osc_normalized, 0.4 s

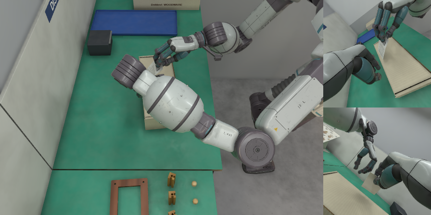R 681 94 1003, 70 17 -69, 63 30 72, 0, tips 22 51 152, 30 70 154, 6 66 154. L 765 207 966, -2 1 -100, -12 99 2, 13, tips 21 -42 153, 30 -75 155, 6 -75 154. Base. Camera 673 900 1790, 0 -59 -80, -100 0 0

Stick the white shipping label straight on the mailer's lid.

[-0.089, -0.002, -0.121, 0.145, -0.302, -0.065, 1.00, 0.000, 0.000, 0.000, 0.000, 0.000, 0.000, 0.000, 0.000, 0.000, 0.000, 0.000, 0.000, 0.000, 0.000, 0.000, 0.79, 0.000, 0.000, 0.000, 0.000, 0.000, 0.000, 0.000, 0.000, 0.000, 0.000, 0.000, 0.000]
